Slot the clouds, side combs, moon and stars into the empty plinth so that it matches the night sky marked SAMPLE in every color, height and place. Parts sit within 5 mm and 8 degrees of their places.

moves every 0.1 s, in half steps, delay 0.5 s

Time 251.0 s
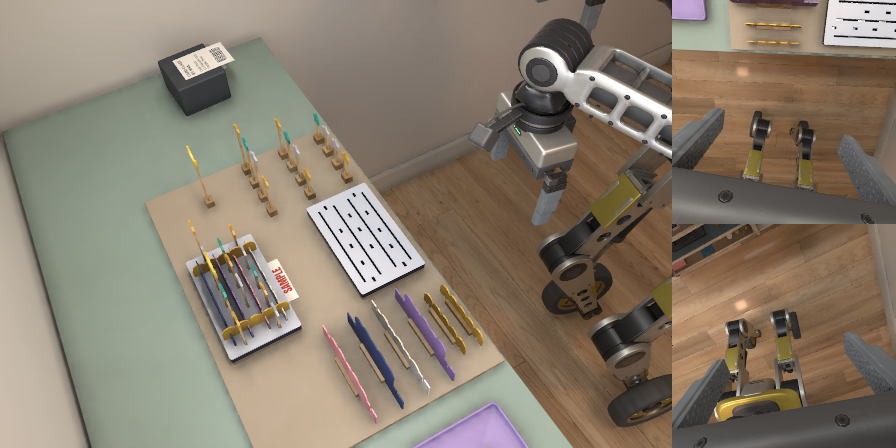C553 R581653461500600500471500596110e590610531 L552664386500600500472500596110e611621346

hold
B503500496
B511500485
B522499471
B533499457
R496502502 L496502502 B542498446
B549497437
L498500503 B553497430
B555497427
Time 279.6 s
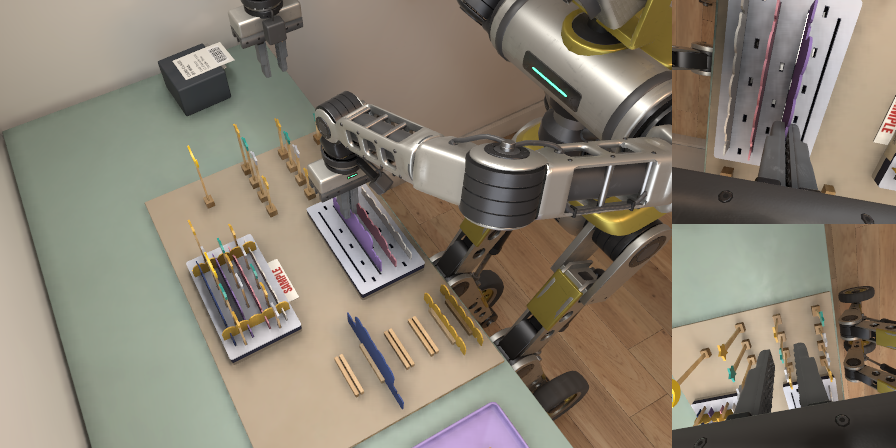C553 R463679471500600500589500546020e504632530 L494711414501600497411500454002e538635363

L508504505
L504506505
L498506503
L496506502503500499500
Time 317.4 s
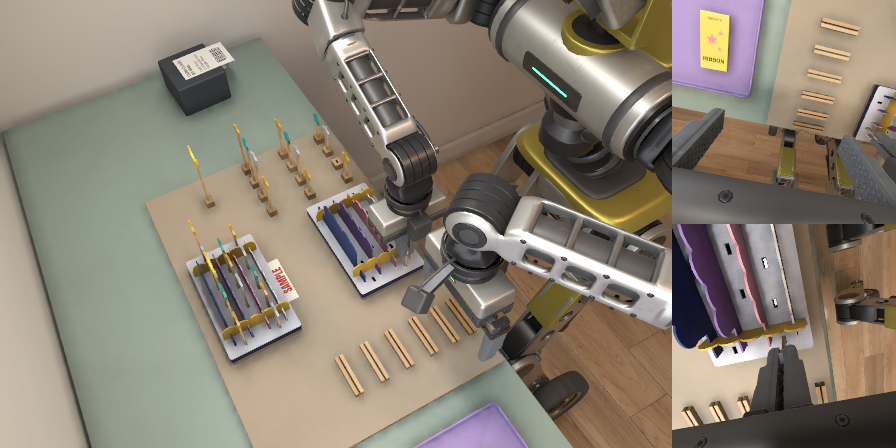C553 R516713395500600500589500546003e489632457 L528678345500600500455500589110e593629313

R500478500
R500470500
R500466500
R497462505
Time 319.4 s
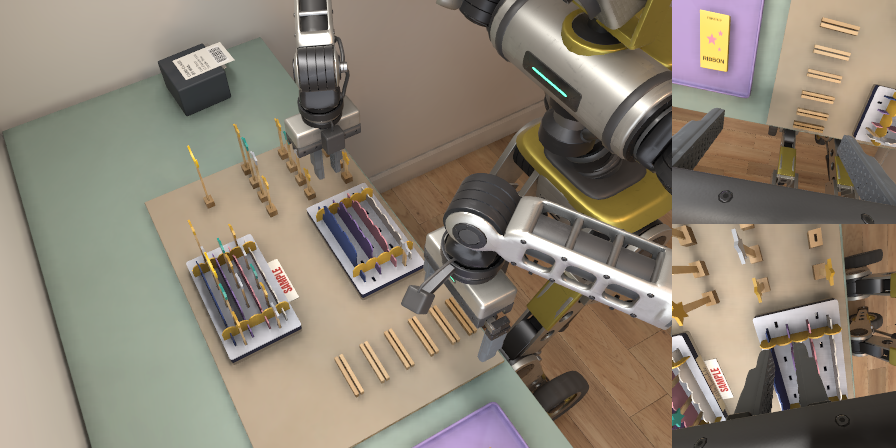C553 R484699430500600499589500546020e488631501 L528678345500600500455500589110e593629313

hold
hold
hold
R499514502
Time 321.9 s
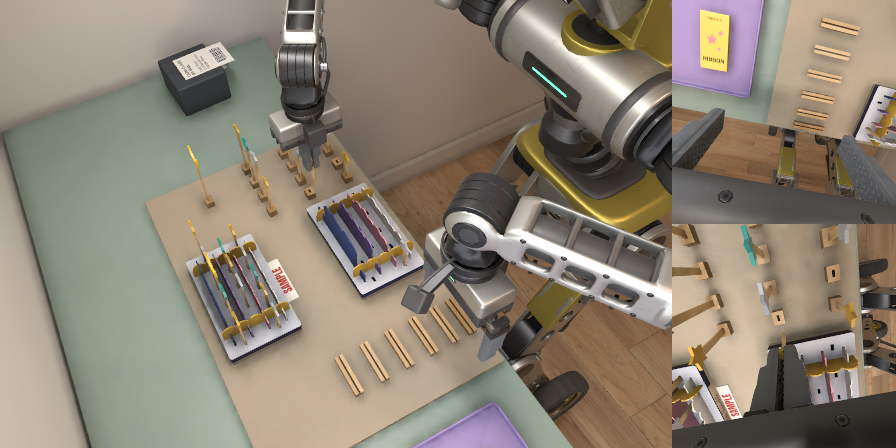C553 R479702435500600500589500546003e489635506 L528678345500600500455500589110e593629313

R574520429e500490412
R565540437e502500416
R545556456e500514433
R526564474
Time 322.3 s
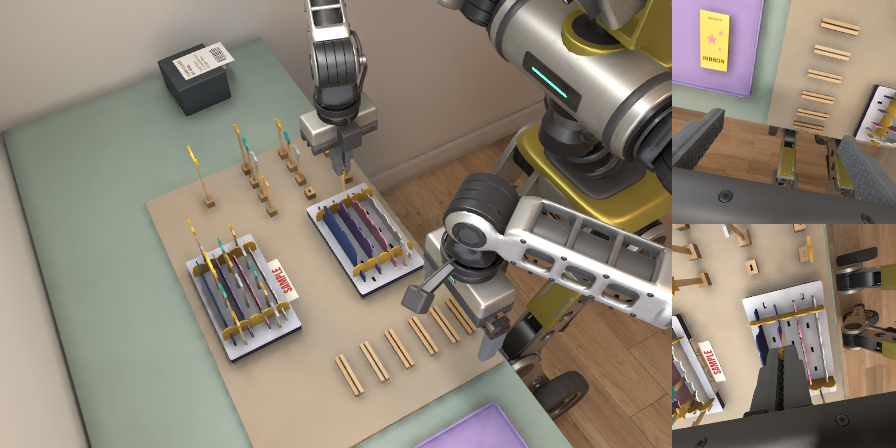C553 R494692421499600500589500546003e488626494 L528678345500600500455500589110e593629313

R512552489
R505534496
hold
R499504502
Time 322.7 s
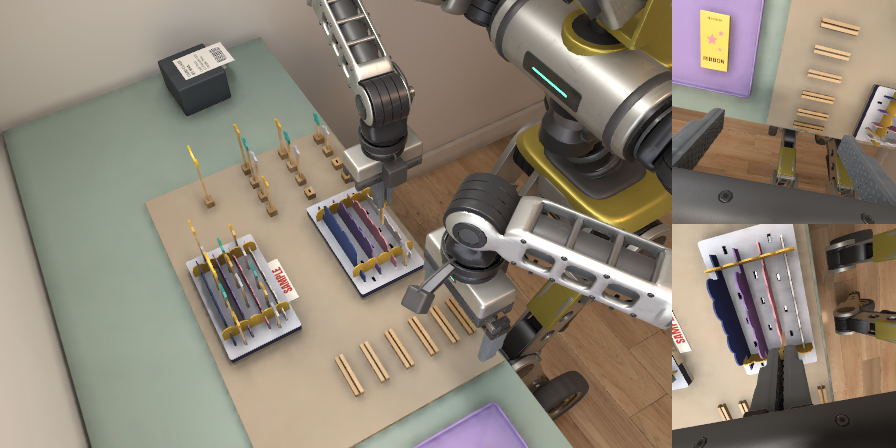C553 R509698406500600501589500546003e488624475 L528678345500600500455500589110e593629313

hold
hold
R500504500501500498500
R499508502
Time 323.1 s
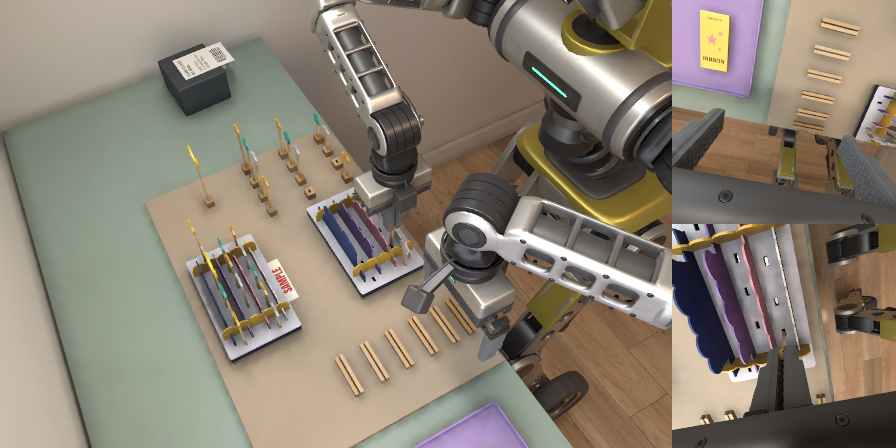C553 R511708404500600500589500546003e487629468 L528678345500600500455500589110e593629313

R499508502
R500506500
R497504498
R495502497
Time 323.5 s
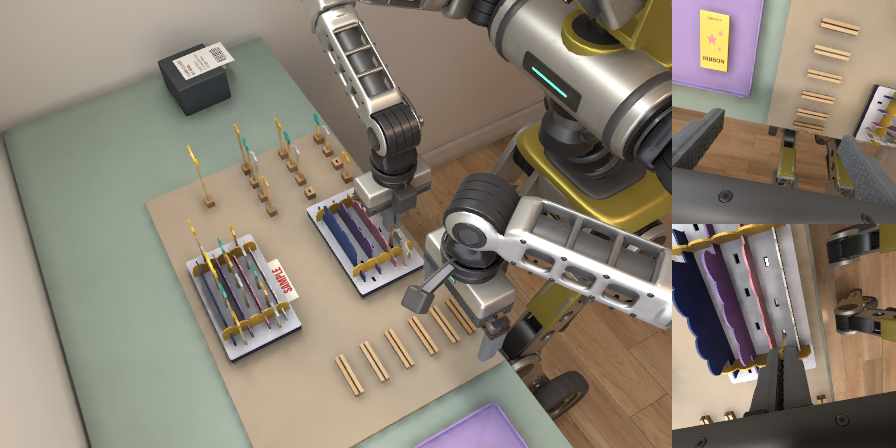C553 R511708404500600500589500546003e487629468 L528678345500600500455500589110e593629313

R499502502
R507502504
R505502503
R500502500
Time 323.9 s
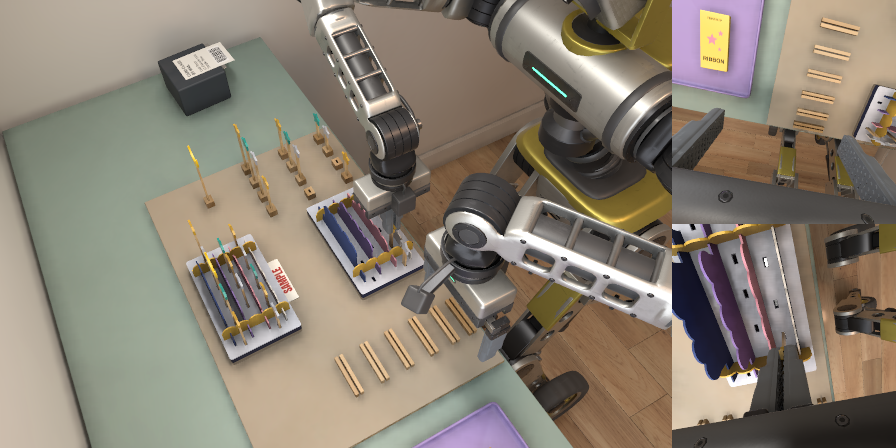C553 R511709404501600500589499546003e487630468 L528678345500600500455500589110e593629313

R497502501
hold
hold
R500506500
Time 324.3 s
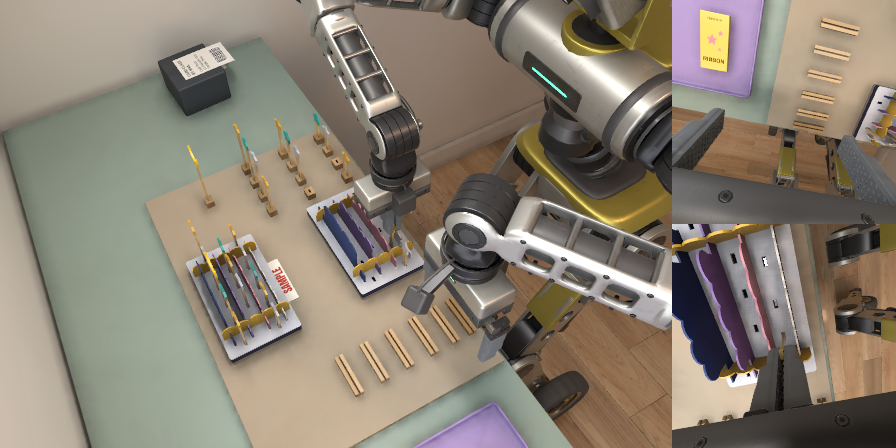C553 R511710404500600500589500546003e486630468 L528678345500600500455500589110e593629313

R500510500
R500510500
R500506500
hold
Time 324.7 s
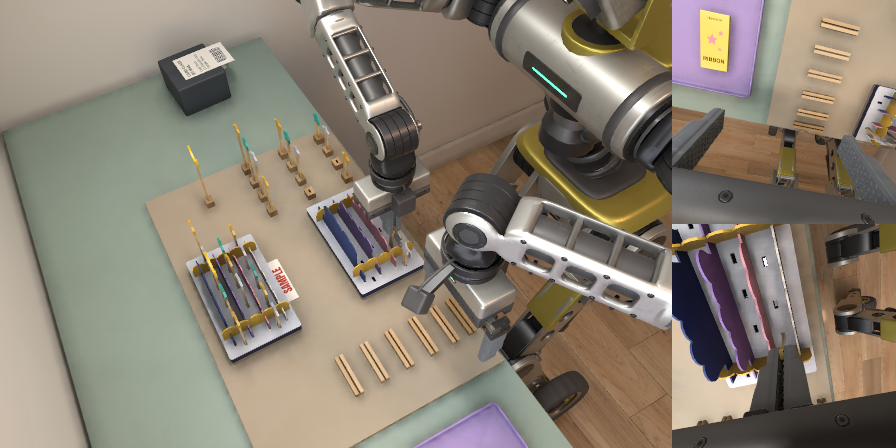C553 R511710404501600500589499546003e486630468 L528678345500600500455500589110e593629313

R500502500500500500510
R500500500500500500505
hold
R500488500
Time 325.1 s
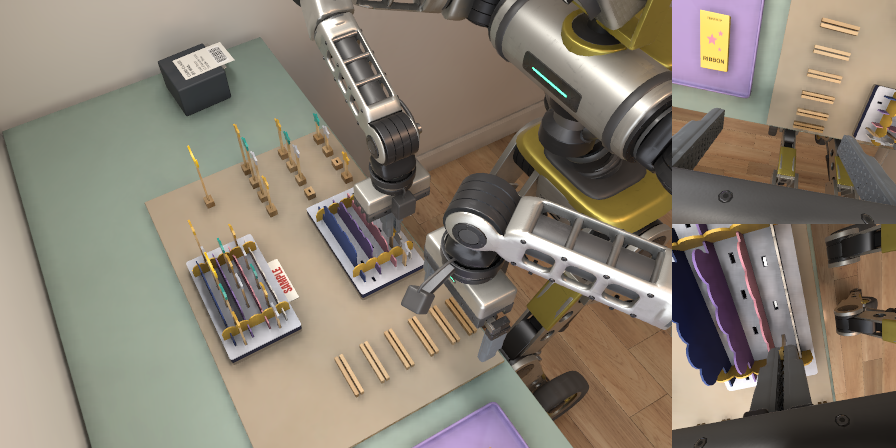C553 R511712404500600500589499546003e486631467 L528678345500600500455500589110e593629313

R500478500
R500470500
R498466503500500500514
R492460516
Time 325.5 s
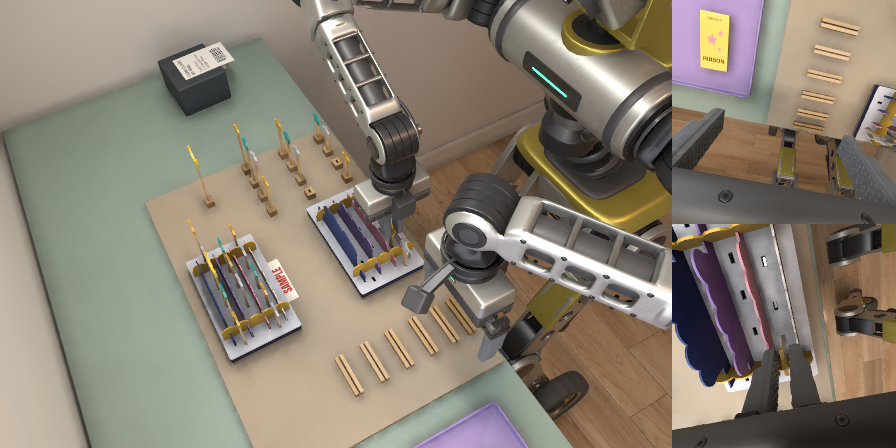C553 R511712404500600500589499546006e486631467 L528678345500600500455500589110e593629313

R484458535
R472468563e502480575
R463482583
R459492593
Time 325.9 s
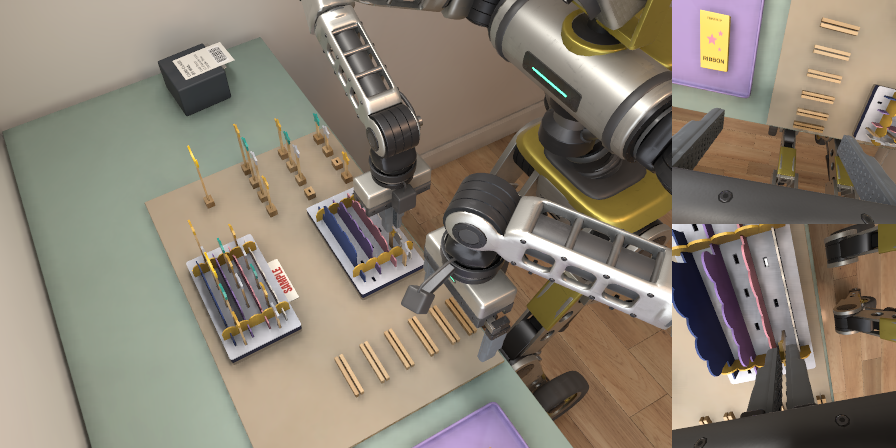C553 R511707404500600500589500546006e487629468 L528678345500600500455500589110e593629313

R457498596
R455500595
R457500596
R457500596e536522602
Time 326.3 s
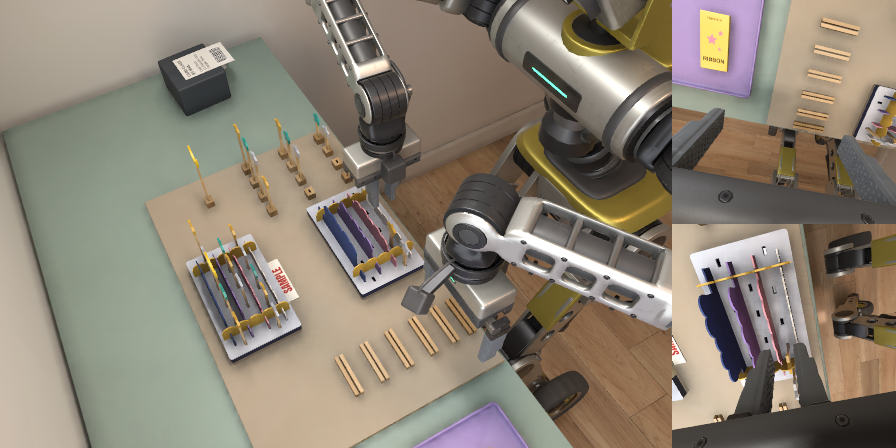C553 R507699414500600500589500546020e487625478 L528678345500600500455500589110e593629313

R457502596
R458500594
R455502595
R456504593
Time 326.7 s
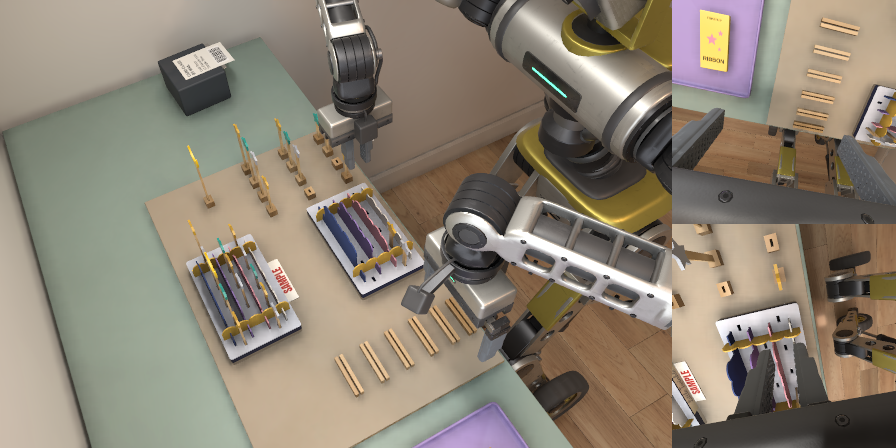C553 R497699435501600500589500546020e489629503 L528678345500600500455500589110e593629313

R460510588501502503500
R467522569
R476534549502500501500
R486534525
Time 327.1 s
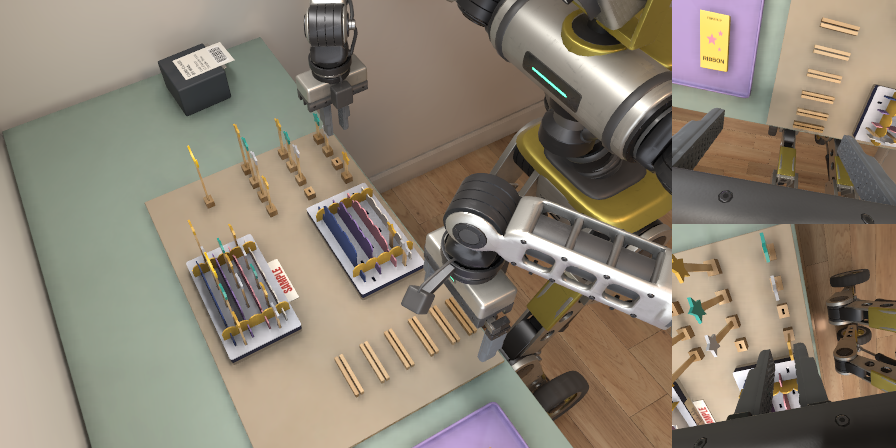C553 R488699455501600500589499546020e498636524 L528678345500600500455500589110e593629313

R495526508
R499514502
hold
hold
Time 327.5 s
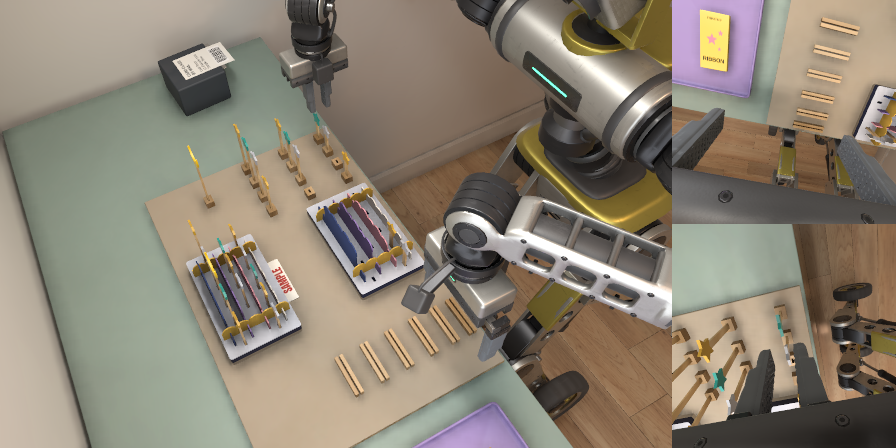C553 R481702472500600499589500546020e509645538 L528678345500600500455500589110e593629313

hold
R498514499
R497530501
R499534502
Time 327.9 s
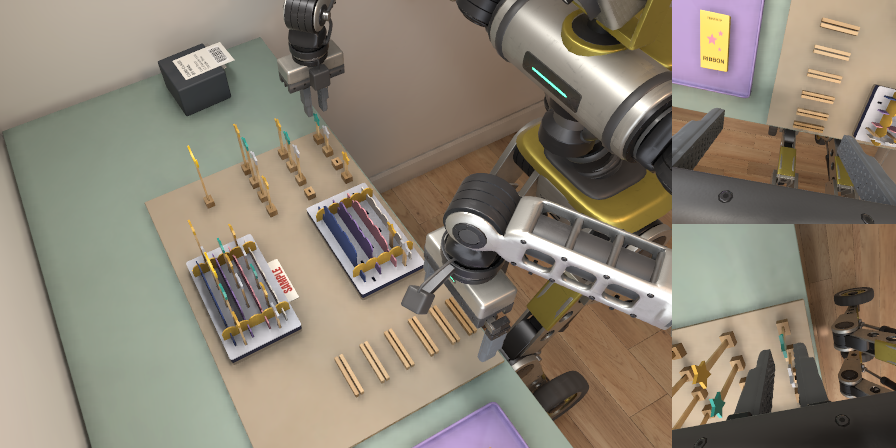C553 R479707474500600500589500546020e511648540 L528678345500600500455500589110e593629313

R499528502
R500518500
R500508500
hold
hold
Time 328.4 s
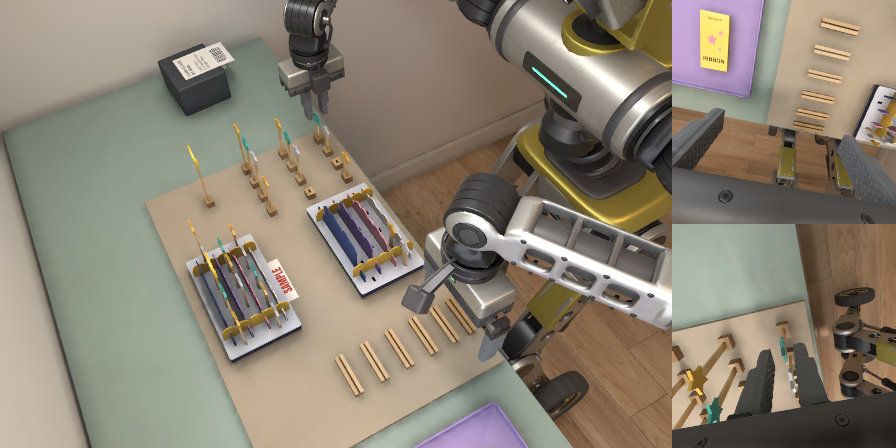C553 R479710474500600500589500546020e510648539 L528678345500600500455500589110e593629313

R500500500500500500480
hold
hold
hold
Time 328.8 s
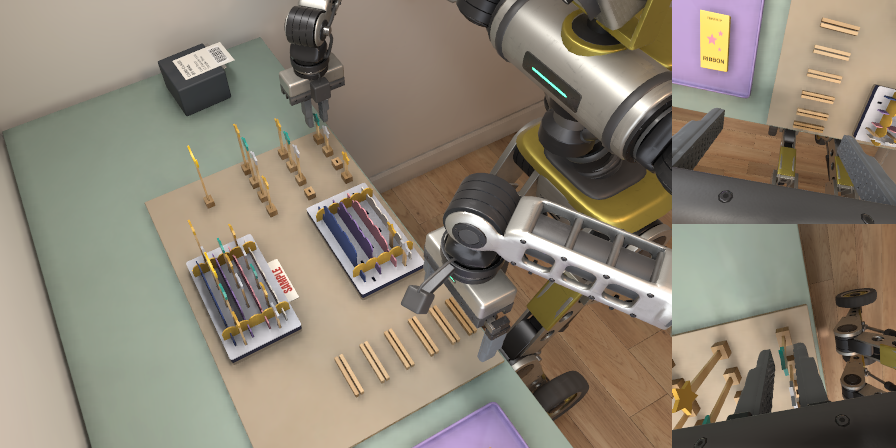C553 R479714475500600500589500546020e510649539 L528678345500600500455500589110e593629313

R500492500
R500480500
R495464497
R485452493
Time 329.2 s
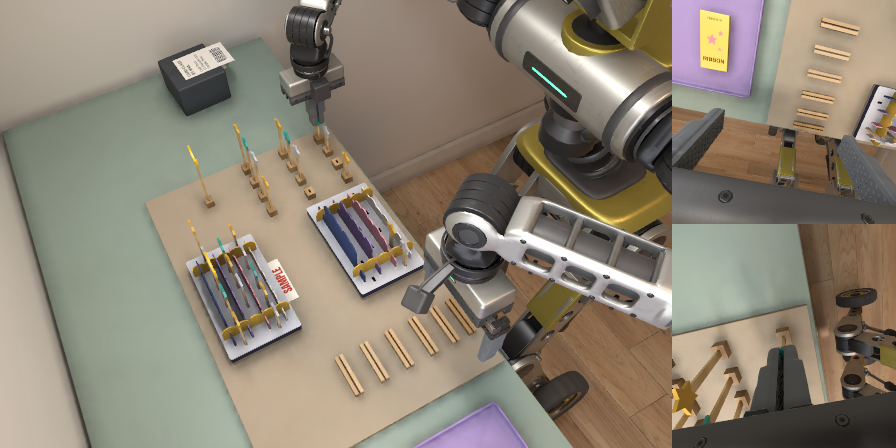C553 R479714475500600500589500546003e510649539 L528678345500600500455500589110e593629313

R486450477
R499460457
R518470435
R536478418
R548484412e453460436
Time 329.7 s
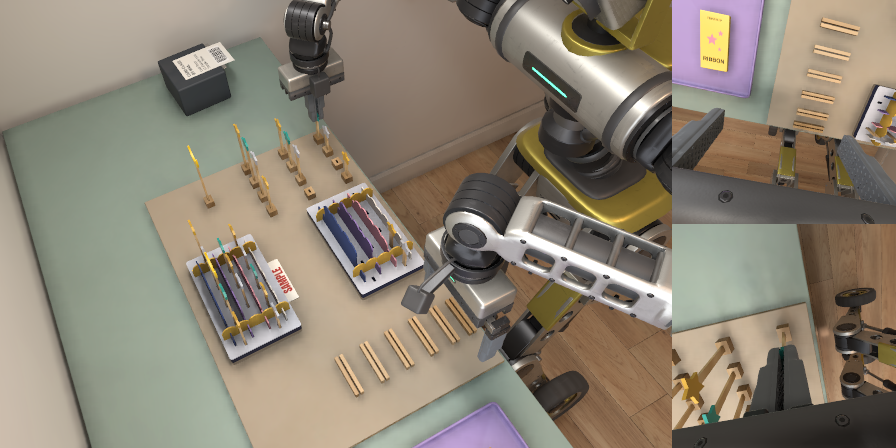C553 R479710474500600500589500546003e510648539 L528678345500600500455500589110e593629313

R551486409e454458427
R551486409e457462420 L500500500
R551486409e461464413
R551488409e467466407
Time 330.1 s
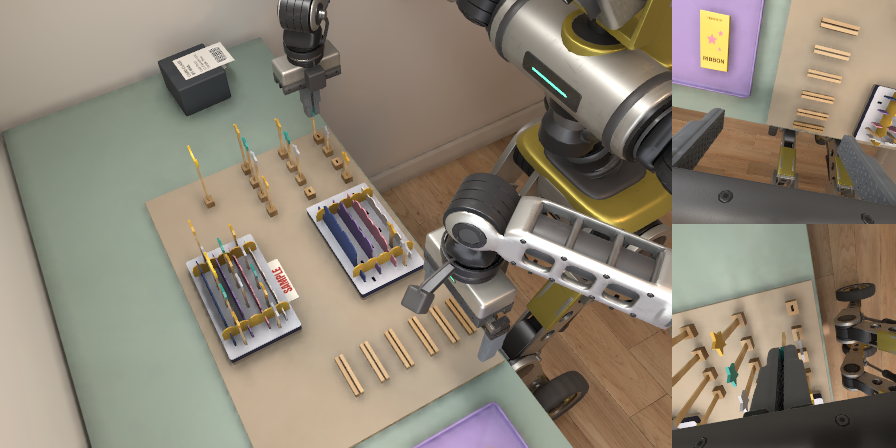C553 R479701466500600500589500546003e504643533 L528678345500600500455500589110e593629313

R551492407e471470401
R549506410e476480397
R545524412e481492397
R535538423
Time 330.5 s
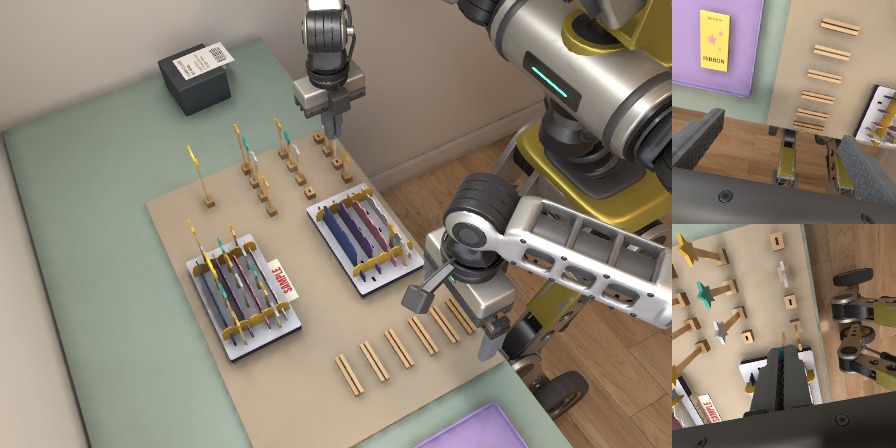C553 R489698446499600501589500546003e494634518 L528678345500600500455500589110e593629313

R526542441
R514540464
R505532484
R499520497
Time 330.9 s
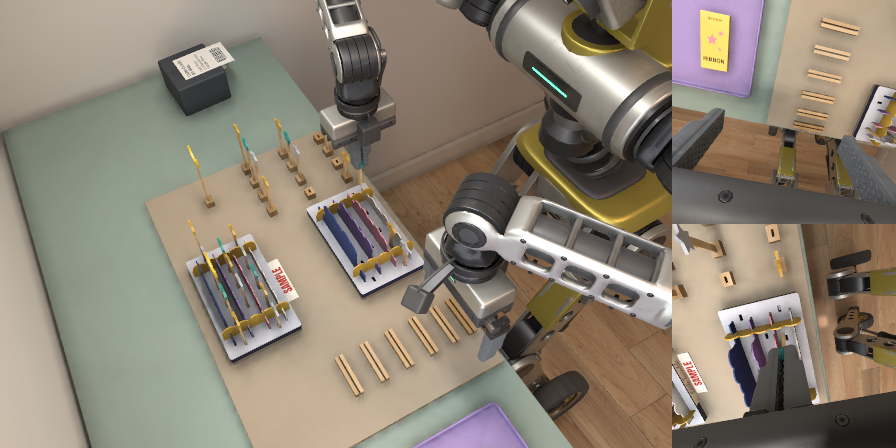C553 R500697426500600501589500546003e488628496 L528678345500600500455500589110e593629313

R500510500
hold
hold
hold
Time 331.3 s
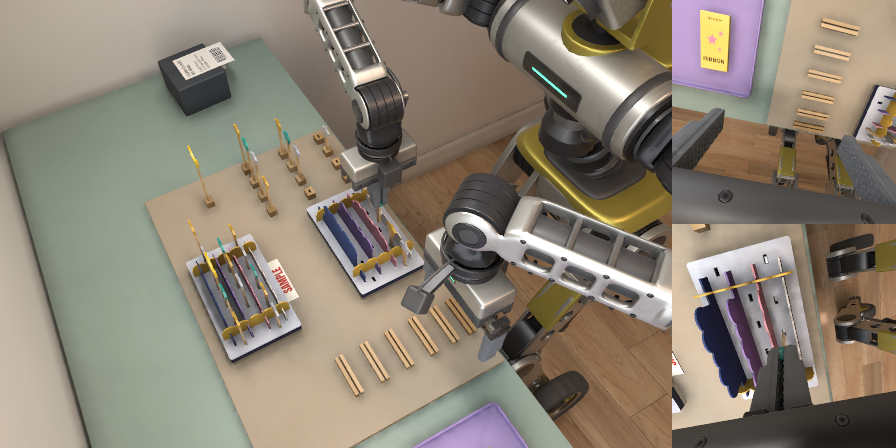C553 R507705413500600500589500546003e485630479 L528678345500600500455500589110e593629313

R501502503
R501506503
R501508503
R500508500
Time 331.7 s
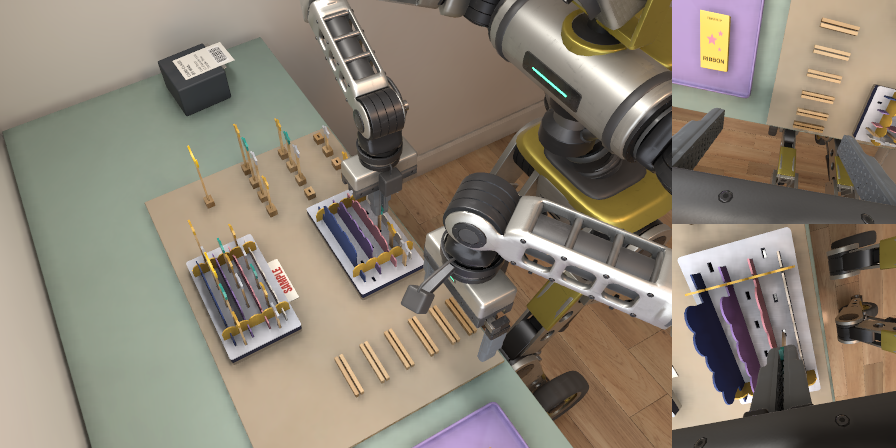C553 R507708413500600500589500546003e485632478 L528678345500600500455500589110e593629313

R497504498
R495502497
R502504501
R507502504
R505502503
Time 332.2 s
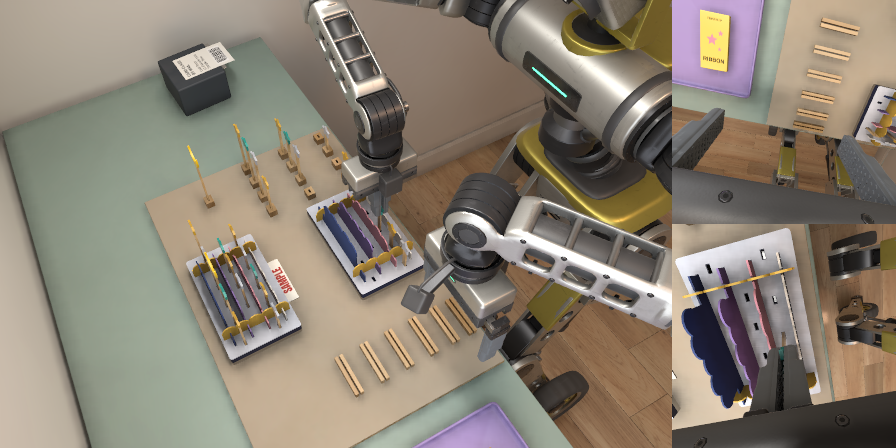C553 R507709413500600500589500546003e485632479 L528678345500600500455500589110e593629313

R500504500
R498504499
hold
hold
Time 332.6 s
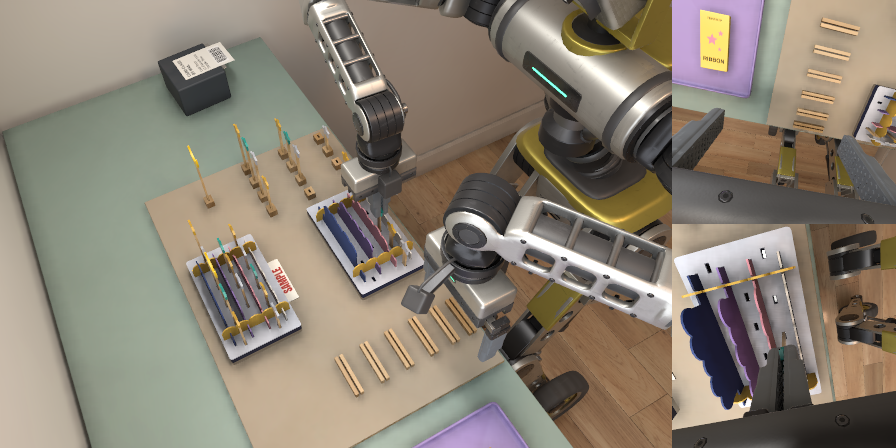C553 R507710413500600500589500546003e485633478 L528678345500600500455500589110e593629313

hold
R499504502
R499508502
R500510500
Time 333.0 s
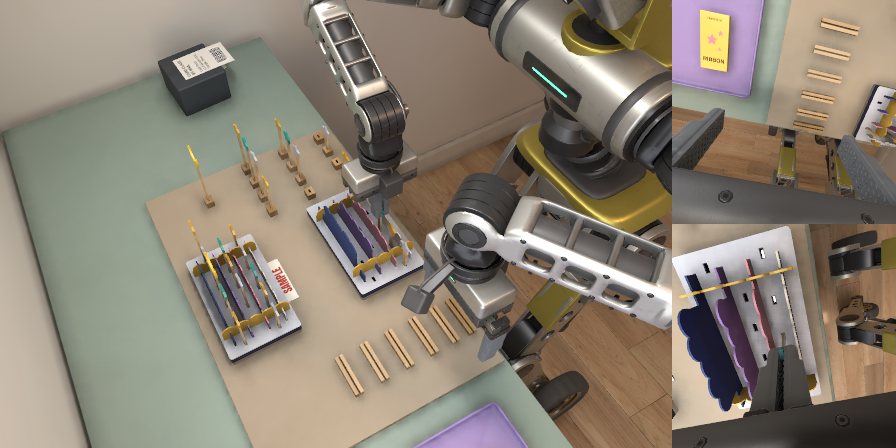C553 R507710413500600500589500546003e485633478 L528678345500600500455500589110e593629313

R500508500
hold
R499500502500500500510
R499500502500500500505
R500498500
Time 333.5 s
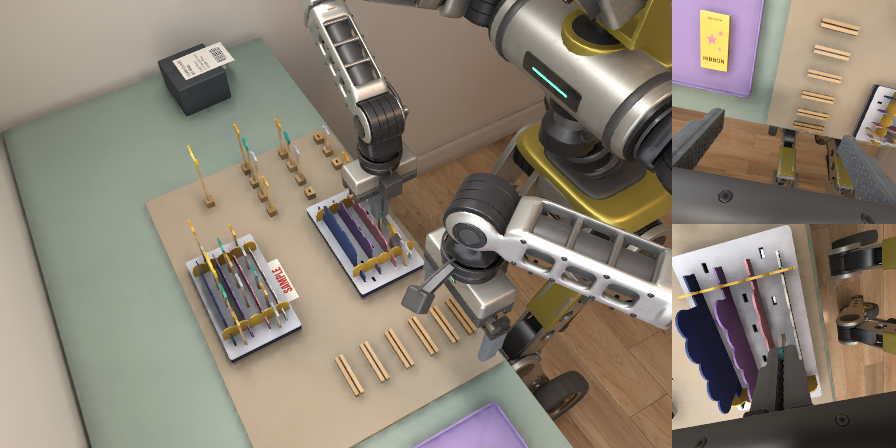C553 R507711413500600500589500546003e484633478 L528678345500600500455500589110e593629313

R501488498
R501478498
R500470500
R497466505500500500514
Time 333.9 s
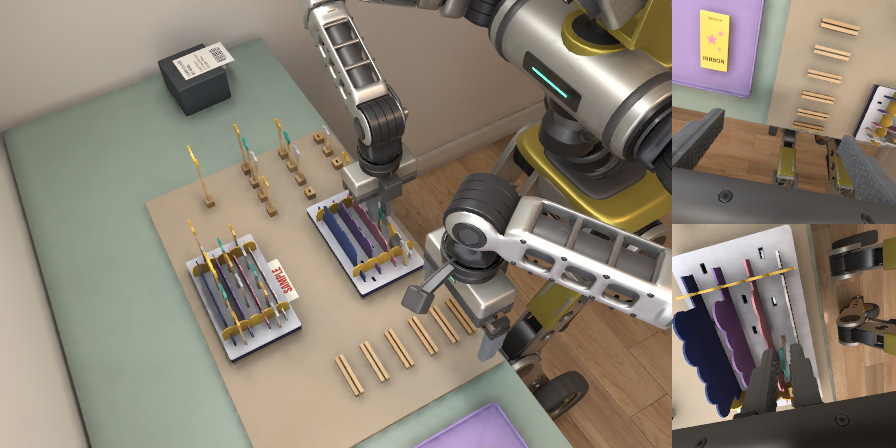C553 R507712413500600500589500546011e484634478 L528678345500600500455500589110e593629313

R491464521e507478530
R482464543e509480553
R470468569e511490583
R464472586
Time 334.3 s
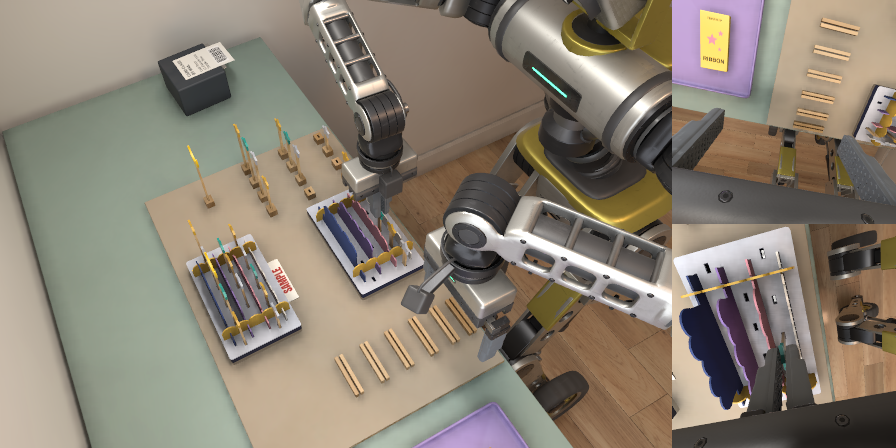C553 R507709413500600500589500546006e485633478 L528678345500600500455500589110e593629313

R460476595
R457482596
R457494596
R458504599
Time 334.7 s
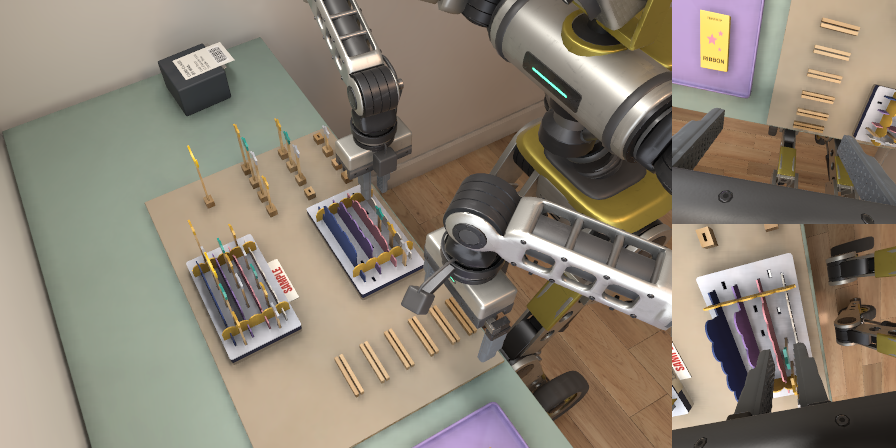C553 R504701420500600500589500546020e486629485 L528678345500600500455500589110e593629313

R459516597e548538588
R460526591e550536577
R467532574
R476536556
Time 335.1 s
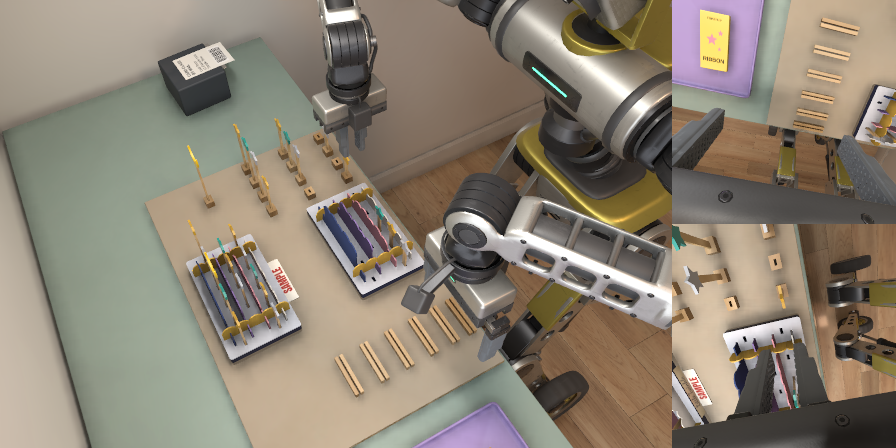C553 R495696440500600499589500546020e491631509 L528678345500600500455500589110e593629313

R488534530
R495528508
R497514501
R500504500
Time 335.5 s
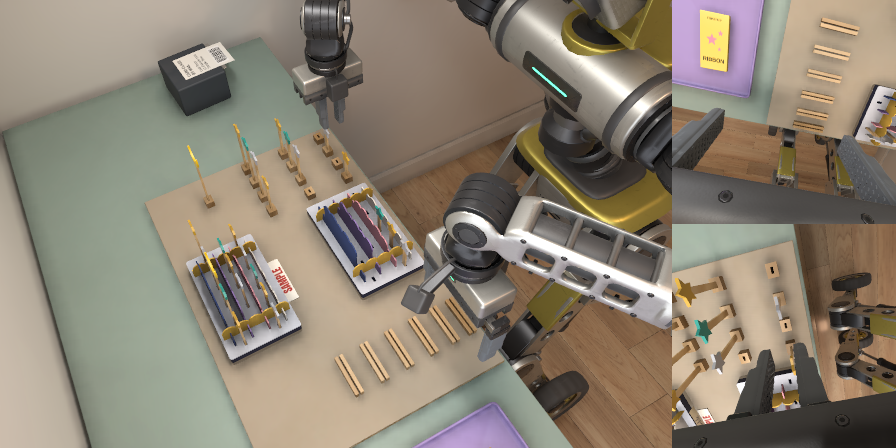C553 R487700460500600499589500546020e501639529 L528678345500600500455500589110e593629313

hold
hold
R497516501
R496530502
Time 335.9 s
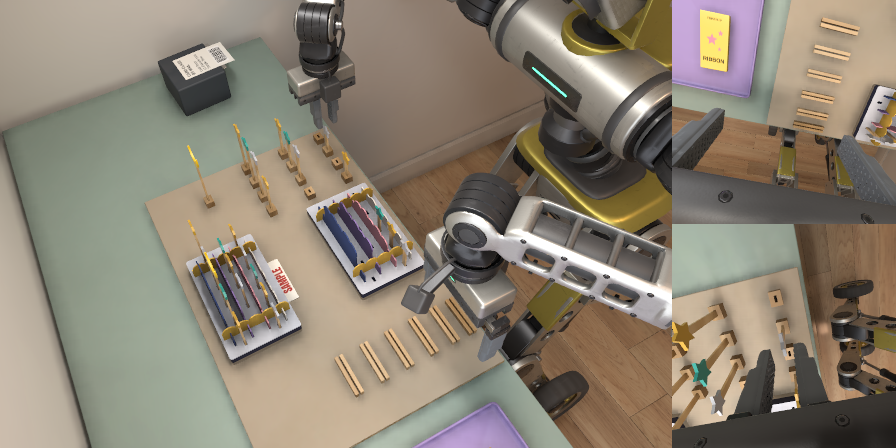C553 R484707465500600500589500546020e505644534 L528678345500600500455500589110e593629313

R499534502500498500500
R500528500
R500518500
hold
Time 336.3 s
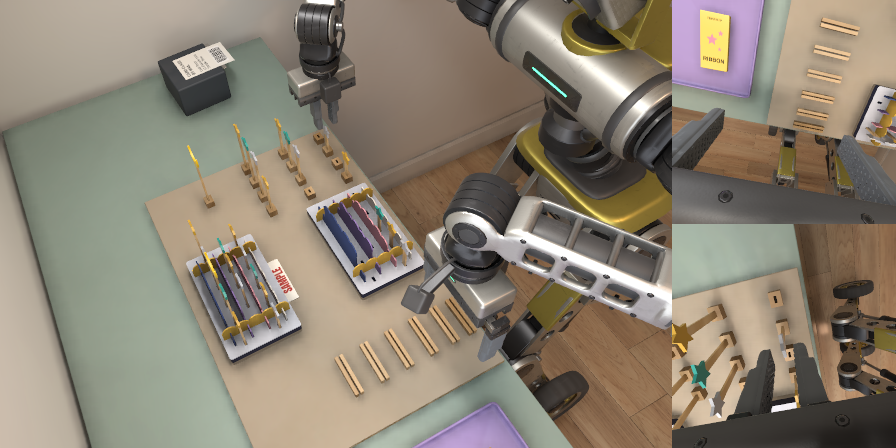C553 R484707465500600500589500546020e505644534 L528678345500600500455500589110e593629313

R500502500
R500500500500500500480
hold
hold
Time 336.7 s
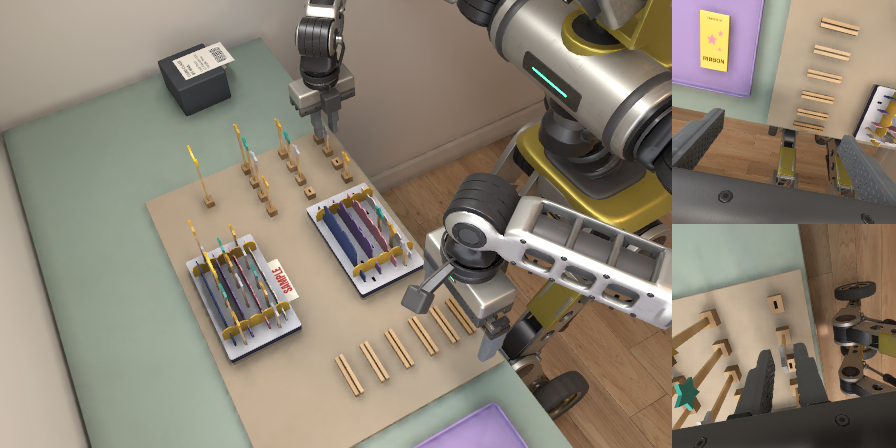C553 R484714466500600500588500547020e504646534 L528678345500600500455500589110e593629313

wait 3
R500498500
R500486500
R501472498
R503462485
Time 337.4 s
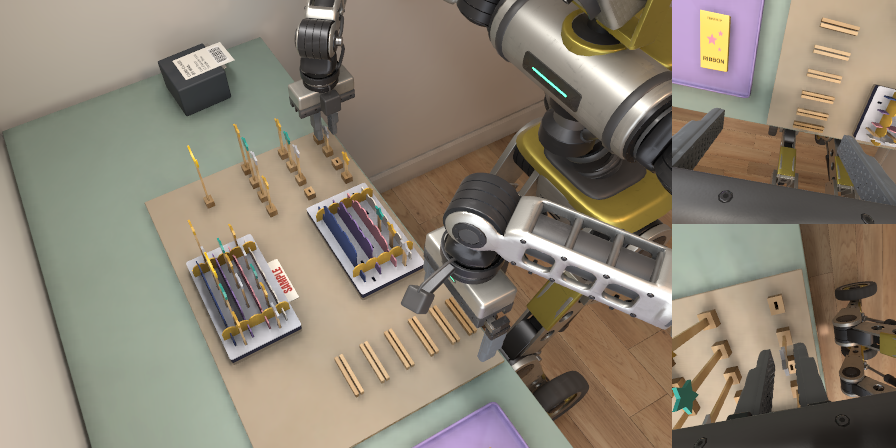C553 R484714466500600500588500547013e504646534 L528678345500600500455500589110e593629313

R506456466
R510458437e462460449
R514460416
R525462406
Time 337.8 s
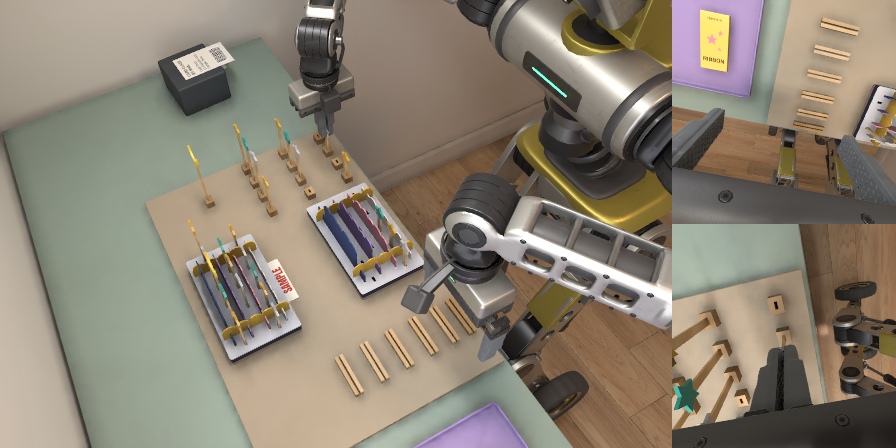C553 R484713466500600500588500547003e504646534 L528678345500600500455500589110e593629313

R536464407
R548468412
R551474417e475460413
R549498424
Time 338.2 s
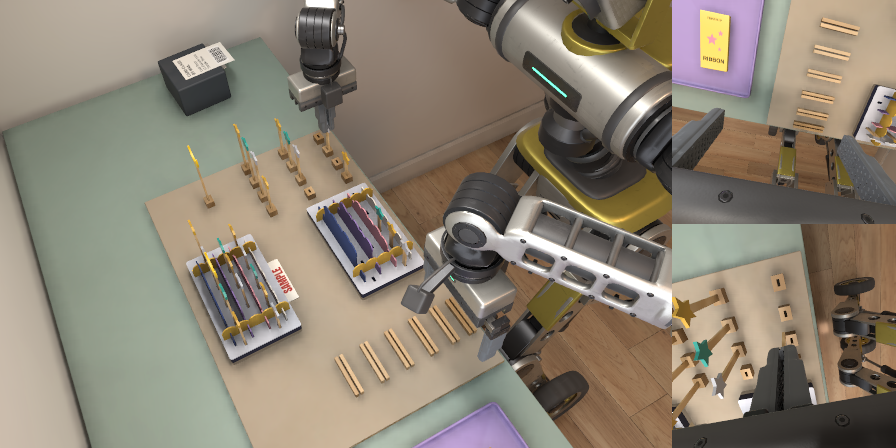C553 R485704458500600500588500547003e500641529 L528678345500600500455500589110e593629313

R538524437
R525548454
R514556471
R507548485
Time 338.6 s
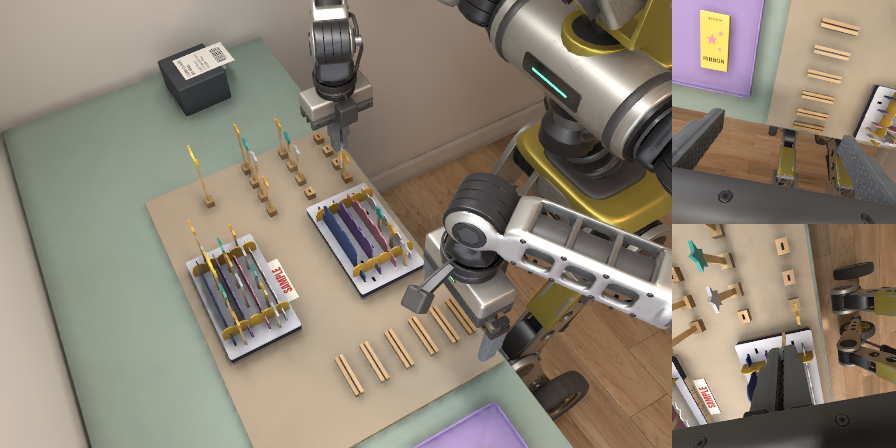C553 R492696439499600500588500547003e491632510 L528678345500600500455500589110e593629313

R502532497
R500516500500500500500
hold
hold
